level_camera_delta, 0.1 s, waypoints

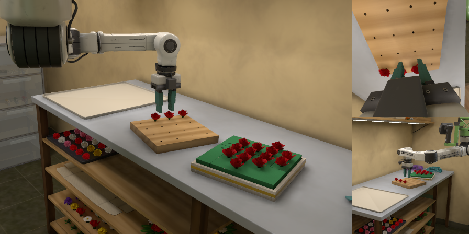R -21 393 1208, 0 100 0, -86 0 -51, 38. Base. Camera 484, 1 33 94, 100 -4 0

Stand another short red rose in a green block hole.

R466507528500506500500 B500500500
